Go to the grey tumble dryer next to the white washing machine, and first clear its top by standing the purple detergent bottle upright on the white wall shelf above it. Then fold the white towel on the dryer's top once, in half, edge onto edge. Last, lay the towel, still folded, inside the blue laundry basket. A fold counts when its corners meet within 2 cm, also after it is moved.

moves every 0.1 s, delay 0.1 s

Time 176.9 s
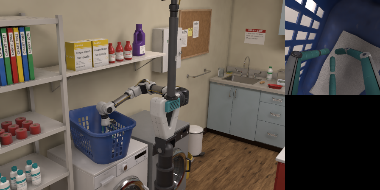C517 R434760790516598507416517449019t500483700i514508700m487508700e502657817

R486446486502505514500t500483500i515509500m485509500e513471509
R486442485502506514500t500483500i515509500m484509500e512468507
R488439484502508513500t500484500i515509500m484509500e510466504
R489436484502510512500t500483500i516509500m484509500e509467502
R492435484503512510500t500483499i516509499m485509499e506465498
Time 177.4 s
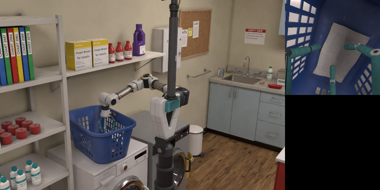C517 R427740785499600509410503456073t500456700i537522700m463522700e507645821

R494433484503514508500t500483499i515509499m485508499e504464495
R497433484504515507500t500483500i515509500m485509500e502463492
R497433483503515506500t500483500i515509500m485509500e502463490
R498437484503515506500t500483500i515509500m485509500
R498443486503514505500t500483500i515508500m485508500
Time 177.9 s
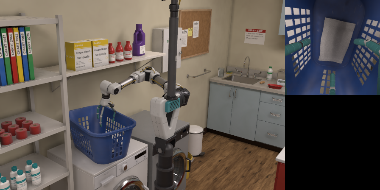C517 R424714780489598514404493473130t500428700i562536700m438536700e509631819

R499454488503511504500t500483500i515508500m485508500
R499466491502508503500t500487500i512507500m488507500
R499479494
hold
hold
